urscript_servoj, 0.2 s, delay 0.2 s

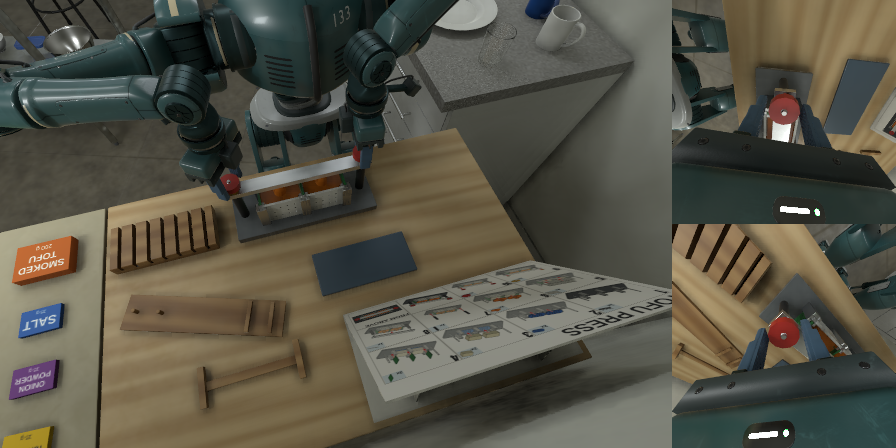R joints 114 63 -95 138 -71 93 -162, 294 -213 144, 1 0 -100, -84 55 -1, 46. L joints 147 16 -125 126 -46 55 161, 294 57 144, 1 2 -100, 99 -13 1, 46. Torso joints 393. Base. Camera 692 -110 669, -44 12 -89, 28 96 -1
servoj([1.9934, 1.1019, -1.6658, 2.4077, -1.2432, 1.6190, -2.8287]) # right
rq_move(149) # right
servoj([2.5662, 0.2720, -2.1835, 2.2066, -0.7995, 0.9633, 2.8023]) # left
rq_move(147) # left
set_torso([0.393])
set_base([0.000, 0.000, 0.0000])

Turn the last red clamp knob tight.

servoj([2.0363, 1.0959, -1.7172, 2.4053, -1.2387, 1.6007, -2.2865]) # right
rq_move(244) # right
servoj([2.4593, 0.3372, -2.0871, 2.2085, -0.9104, 1.0505, 2.3551]) # left
rq_move(245) # left
